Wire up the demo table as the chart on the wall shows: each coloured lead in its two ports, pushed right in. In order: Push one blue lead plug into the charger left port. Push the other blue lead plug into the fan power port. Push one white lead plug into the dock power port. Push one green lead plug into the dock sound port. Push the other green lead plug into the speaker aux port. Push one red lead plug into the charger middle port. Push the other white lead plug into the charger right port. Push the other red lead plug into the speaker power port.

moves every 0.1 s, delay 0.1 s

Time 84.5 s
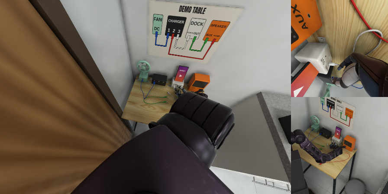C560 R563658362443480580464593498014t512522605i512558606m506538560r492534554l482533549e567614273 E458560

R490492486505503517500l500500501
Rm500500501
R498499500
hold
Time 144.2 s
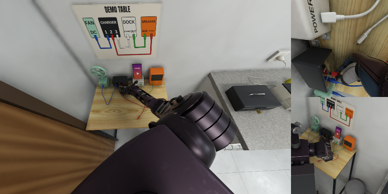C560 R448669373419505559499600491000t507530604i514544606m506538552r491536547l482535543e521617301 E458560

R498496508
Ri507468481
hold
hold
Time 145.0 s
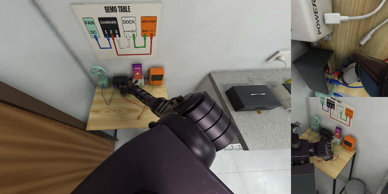C560 R448669374419505559499600490000t503537601i514546606m506538552r491536547l482535543e521616301 E458560

hold
hold
R497493503
Rt514526486i507463477
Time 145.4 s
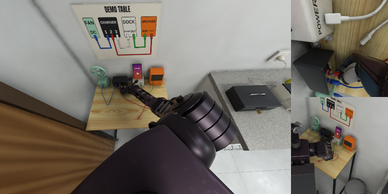C560 R448669374419505559499600490000t503537601i514546606m506538552r491536547l482535543e521616301 E458560

R498492503i508463476
R497492503t515526486
hold
R497493503
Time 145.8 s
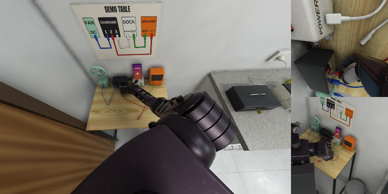C560 R448669374419505559499600490000t502539600i514547607m506538552r491536547l482535543e521616301 E458560

hold
Rt517522488i508461475
Rt514518489i504481485
Rt507511495i501496498m500498501
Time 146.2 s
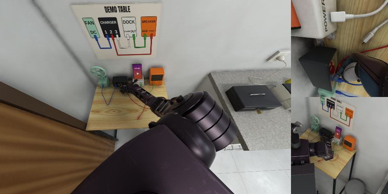C560 R448667375420504559499600491000t509551596i519519592m506539552r491536547l482535543e520616302 E458560

Rt507513493i501494495
Ri502492493
Rt506509496i501495496
Rt506512493i501495496
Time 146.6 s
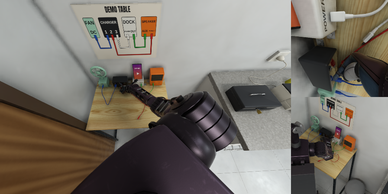C560 R448667375420504559499600491000t509551596i518521594m506540553r491536547l482535543e520616302 E458560

Ri501494495m500498500
R500499499t505505498i500501501m500499499r500501499l500501499
Rt503499501i499506505m500500499r500501498
R500500499t501496502i499510507m500501499
R500502497t500492502i498514507m500499501r500499501l500499501
R500504495t499484505i498520507m500496505r500500504l501498504
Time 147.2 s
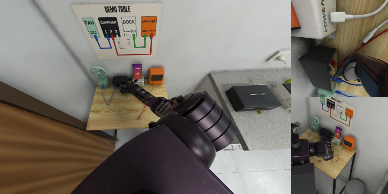C560 R448667375420504559499600492000t509549598i517526598m505541553r492537546l482536542e520616302 E458560

R500504495t500477506i498526507m500496508r500497509l501498505
Rt500480505m500498507
R499500497t503487503i498517501m500500505r500499505
R500502495t505495501i497516500r500500502l500500501
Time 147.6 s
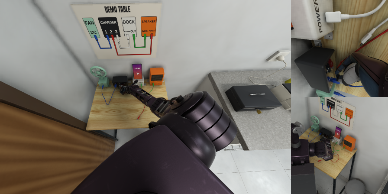C560 R448668375420503559498600492000t508527604i515543604m505537561r492533554l482534547e520616302 E458560

R500503495i497517501m500500501l500500501
R499504495i496519502r500500501l500500501
R499505496i496520503l500500501
R500505497i496521503l500500501
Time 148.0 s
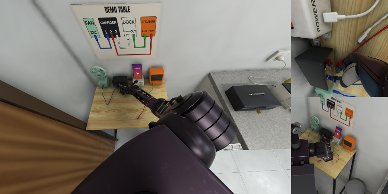C560 R447667373419504559498600492004t512525604i514546602m505537562r492534555l482534548e521617301 E458560

Ri496520503l500500501
Ri498509501
Ri498506501
Ri499504501l500499501
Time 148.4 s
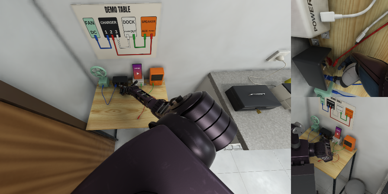C560 R448668372420504559499600491011t513525604i512559606m505537562r492534556l482534549e521618300 E458560

Rt500498500i499505500
R500505499i499504500
R501506499i499503499
R503505498i499504500
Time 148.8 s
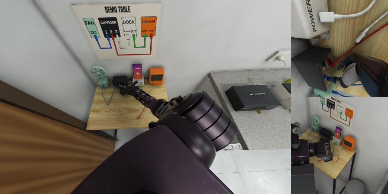C560 R448668372420504559499600491011t512523604i512557606m505537562r492534556l482533550e521618300 E458560

R504504497i499505500
R507502494
R510499491
R509493488i499506500
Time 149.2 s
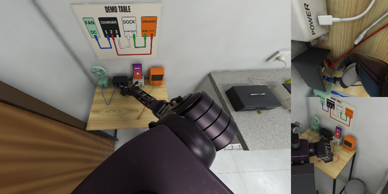C560 R450668371420504559499600491011t512523604i512556606m505537562r492534556l482533550e523618298 E458560

R506486485
R502478478i500499500
R500475470i501496500
R497476463i501495500
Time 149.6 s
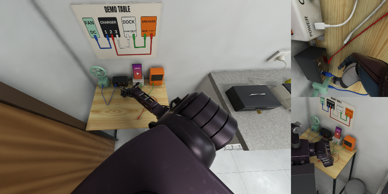C560 R452661363419504559499600491013t512523604i512560606m505537562r492534556l482533550e529621290 E458560

R494479460e510506471
R493483461e508504475
R493486467e495505467
R495489475e479505457
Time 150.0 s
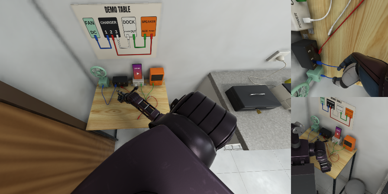C560 R450653347420504559499600491011t512523604i513556606m505537562r492534556l482533550e532624278 E458560

R498492483e470502456
R499496490e479499472
Re491499490
hold
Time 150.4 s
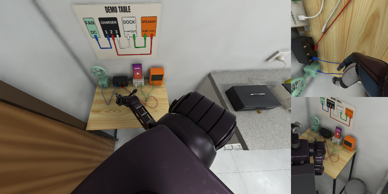C560 R449650341419504559499600492011t512523604i513556606m505537562r492534556l482533550e523625262 E458560

hold
hold
hold
hold
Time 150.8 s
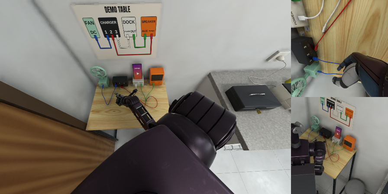C560 R449650341419504559499600492011t512523604i513556606m505537562r492534556l482533550e523625262 E458560

hold
hold
R500499502501495500500t500501500i500496499
R501499505501488500500t501507498i501490497m500500499r500500499l501500499e528501531
R502501509502481499500t500502500i500496499m500499500l501500500e543496554
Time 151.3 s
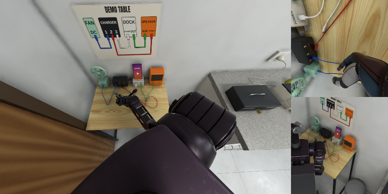C560 R449650341417503555499600492010t512523604i513554605m505537562r492534556l482533550e528626268 E458560

R505504512504476498500t501508498i501493498m500500499r500500498l501500499e543488562
R506505514506472494500t499496501i499505501m500500501r500500501l500500501
R506505515507471491500t499497501r500500501
R505505516509472488500t499496502i499506502
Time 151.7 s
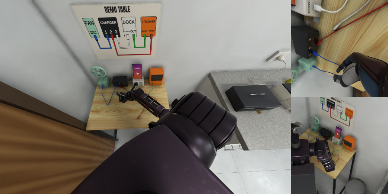C560 R450652345403506523507600500004t513527603i513550604m505537562r492534555l482533550e541619292 E458560

R505506517511474485500
R504506516513477482500
R504505516515479480500
R503505515516482479500
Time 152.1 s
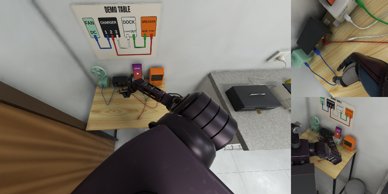C560 R453655351405528490526594523009t512524605i513555606m505537562r492534556l482533550e540611308 E458560

R503506514517485478500
R503507514519489477500e484493513
R502506513520492476500e484492512
R501507511520494476500e484487516
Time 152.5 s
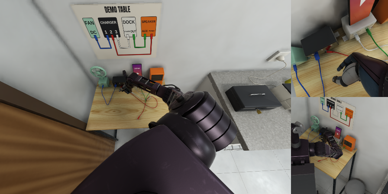C560 R455659358423561483546572552009t512524605i513555606m505537562r492534556l482533550e533607315 E458560

R502508511521497477500e483484518
R502509512522500478500e478486515
R502510512522501478500e472488512
R500510509520502480500e468486511
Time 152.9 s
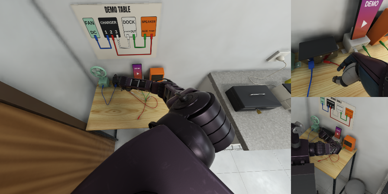C560 R457664364449586505562533571009t512524605i513555606m505537562r492534556l482533550e524601322 E458560

R500510508516503484500e467485509
R502510510511503490500e473489505
R502511509506502495500e481494500
R501507504
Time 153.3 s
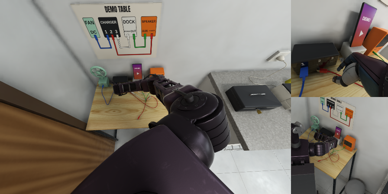C560 R459668369467591525569505572009t512524605i513555606m505537562r492534556l482533550e513596324 E458560

hold
hold
hold
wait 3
R501499499
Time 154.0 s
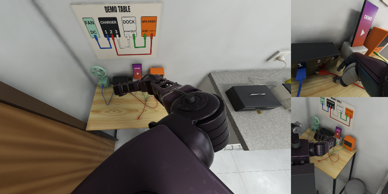C560 R458670370468591526569504572009t512524605i513555606m505537562r492534556l482533550e512596324 E458560

hold
hold
hold
R497503501
R496507503500499499500e489499497
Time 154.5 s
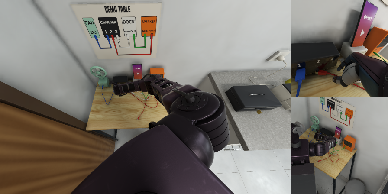C560 R459670370468591526569504572009t512524605i513555606m505537562r492534556l482533550e512596324 E458560

R497507503e489498498
R498506501e492499498
R500504500e496499499
R500502499e497498501
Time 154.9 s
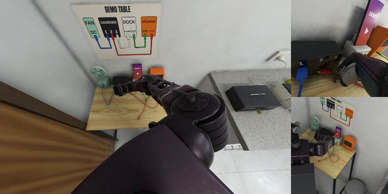C560 R458673372469592525569503573009t512524605i513555606m505537562r492534556l482533550e508596323 E458560

Re499498501
hold
hold
Rt501507500i501494500
hold
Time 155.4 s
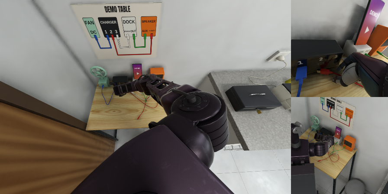C560 R458673372469592525568503573009t512524605i513555606m505537562r492534556l482533550e507595323 E458560

Rt500507500i500494500
Rt500507500i501494500
Rt500506500i501494500
Rt500507499i501493499
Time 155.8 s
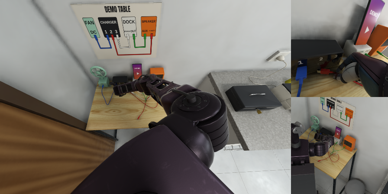C560 R458673372469592525568503573000t513532605i513549606m505537562r492534556l482533550e507595323 E458560

Rt500508499i501492498
hold
Rt500510497i501490497m500500499r500500499l500500499
Rt501517494i503483493m500500497r500500497l500500498
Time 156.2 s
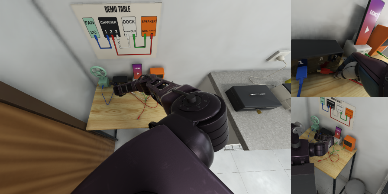C560 R458673372468592525568504573000t513534606i514547606m505537562r492534556l482533550e507595323 E458560

Rt502521492i504479491l501500498
Rm500500497l501500498
Rm500500497r500500498l501500498
Rr500500498
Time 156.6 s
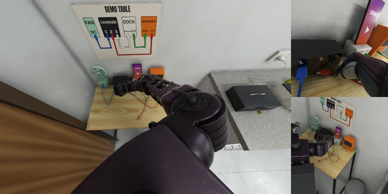C560 R458673372469592525568504573000t513536606i513546606m505537559r492534553l483533548e507595323 E458560

Rm500500497r500500498l500500498
Rr500500498l500500498
Rm500500498r500500498
Rm500500498r500500498l500500498
Rm500500498r500501498l500501498
hold
Rm500501498
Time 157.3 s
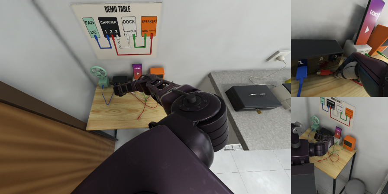C560 R458673372469592525568503573000t513536606i513546606m505537554r492534549l482534544e507595323 E458560

Rr499501499l500501499
hold
hold
Rr500501499
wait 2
R500500496501500500500
R500500492e502498501
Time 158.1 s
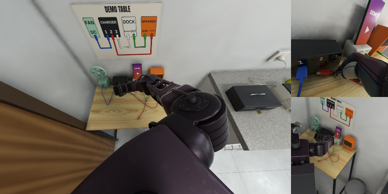C560 R458673372469591525569503573000t513536606i513546606m505538552r491536547l482535543e507595323 E458560

R500500487e502496503
R500500483e502495504
R500500480e502495504
R500500479e500495504
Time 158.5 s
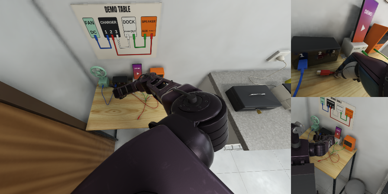C560 R458673366468591526568503573000t513536606i513546606m505538552r492536547l482535543e508594324 E458560

R500500479e499494504
R500500481500500500500e497494503
R500500485e497495502
R500500489e497497501
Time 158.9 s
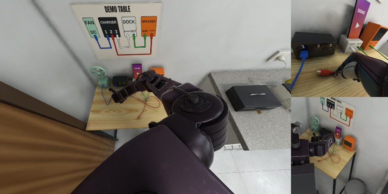C560 R458673358468591526568503573000t513536606i513546606m505538552r492536547l482535543e507591326 E458560

hold
hold
hold
hold
Rt501517494i503482493m500500501r500500501l500500501
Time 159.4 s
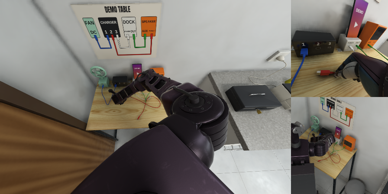C560 R458674356468591526568503573000t513536606i513546606m505538552r492536547l482535543e507591326 E458560

Rt500504498i501493497m500499504r500500503
Rt500491499i500506499m500497507r500498507l501499504
Rt499486499i498511499m500499506r500499505l501498506
Rt500484499i499512499m500501504
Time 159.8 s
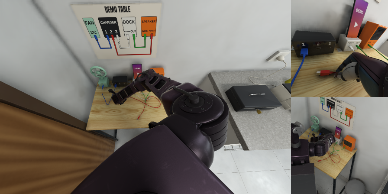C560 R458674357468591526569503573000t513533605i514548606m505536558r492534551l482534545e507591326 E458560

Rt500486499m500501503r500500502
Rt500495500i499506500
Rt499500500i499504500l500500501
R500499499t500503500m500500501r500500501
hold
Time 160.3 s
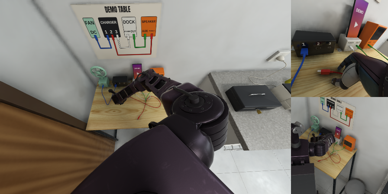C560 R458674356468591526568503573016t513519604i513558605m505537561r492534554l482533549e507591326 E458560

R500498499t500501500i499500500e497495502
R499497499i500498500e496493503
R499495499e497492504
R499493499i501498500e498492505
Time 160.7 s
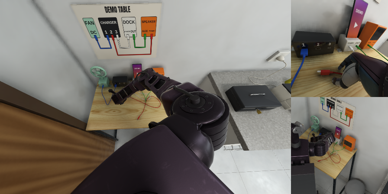C560 R458673356468591526568503573015t513521604i512560605m506537562r492534555l482533550e506590327 E458560

R497491500500498501500e498490506
R493490501501493502500e498486507
R491491502502487503500e501486508
R490494502502482503500
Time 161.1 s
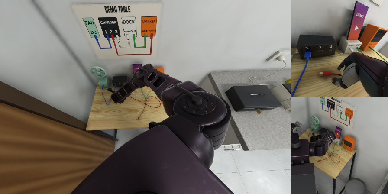C560 R456669357464590524563504578014t513521604i513558605m506537562r492534555l482533550e505584330 E458560

R491497502502481504500
R493499502502483504500
R495500501501486503500
R497501500501490502500
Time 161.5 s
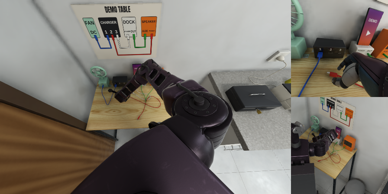C560 R452668358455588516540504591014t513521604i513558605m506537562r492534555l482533550e509582332 E458560

R498501500501494501500
hold
hold
hold
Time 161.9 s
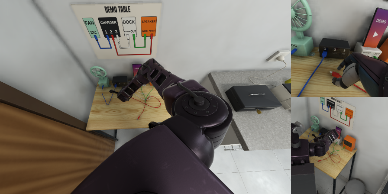C560 R451669358452587513533504594014t513521604i513558605m506537562r492534555l482533550e509582333 E458560

R501501501501498501500e496496501
R502504504501497501500e493493501
R501505503500498501500e493497500
R500506501e494501498
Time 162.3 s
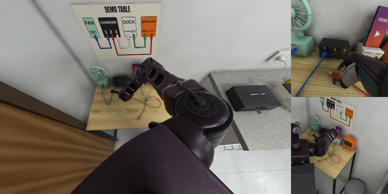C560 R452670360451586512530504595014t513521604i513558605m506537562r492534555l482533550e507580333 E458560

R500507499e495504497
R500507498e496504496
R500505499
R500502499
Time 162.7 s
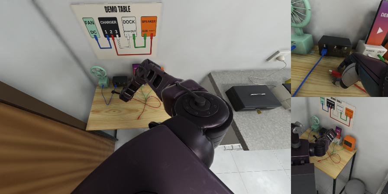C560 R451673360450586512530504595014t513521604i513558605m506537562r492534555l482533550e506582332 E458560

hold
hold
Rt500504500i500497500
hold
Rt500504500
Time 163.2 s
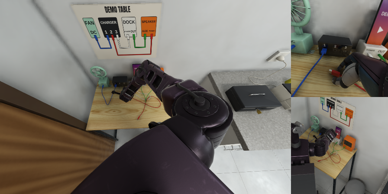C560 R452674360451586512530504595011t513523604i513557605m506537562r492534555l482533550e505582331 E458560

Rt500504500i500497500
Rt500504500i500497500
Rt500504500i500497500
Rt500504500i500497500
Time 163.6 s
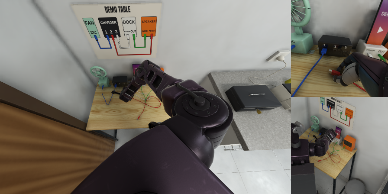C560 R452674360451586512530504595004t513528604i513553605m506537562r492534555l482533550e505582331 E458560

Rt500504500i500497500
Rt500504500i500497500
Rt500504500i500496500
Rt500501500
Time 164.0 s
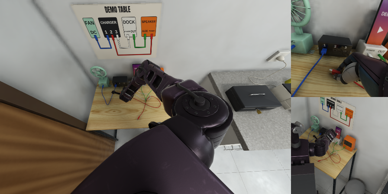C560 R452674360451586512530504595000t513532605i513550605m506537562r492534555l482533550e505582331 E458560

Rt501505498i501495498
Rt501512495i502489495m500500497r500500498l500500498
Rt502518492i503484493l501500498
Ri503485494r500500498
Rm500500497r500500498l501500498
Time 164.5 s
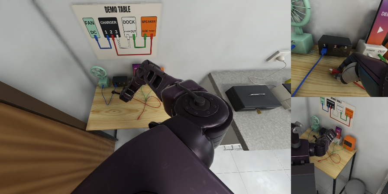C560 R452674360451586512530504595000t513533604i513549605m506537560r492534554l482533548e505582331 E458560

Rt501515494r500500498
Ri501484493m500500497r500500498l500500498
hold
Rt503514494m500500498r500500498l500500498
